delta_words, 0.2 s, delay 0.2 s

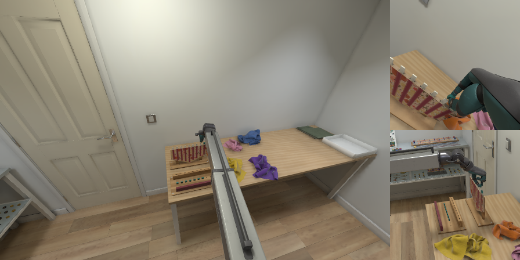R 54 647 903, -1 100 7, -24 -7 97, 0, tips 15 41 122, 17 58 121, 7 33 71, -8 29 64, -17 31 56. Base. Camera 1694, 0 51 86, 100 0 0

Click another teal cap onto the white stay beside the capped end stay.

R left 2 down 9 away 1 cw 6t502516494i501488496m500500499r500499499l501500501 B500500500
